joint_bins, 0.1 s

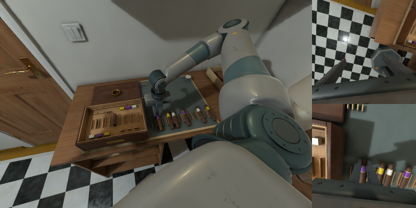R joints 100 57 -124 135 -105 68 -77, 420 -285 862, 0 0 -100, -41 -91 0, 18. L joints -27 128 27 119 118 -71 42, 483 375 1102, 0 0 -100, 0 -100 0, 128. Torso joints 710. Base. Head -37 50. Camera 116 -46 1430, 51 -38 -77, -60 -80 0

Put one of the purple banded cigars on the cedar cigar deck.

134 126 134 130 138 133 138 33 128 128 128 128 128 128 128 255 128 128 128 128 128 128
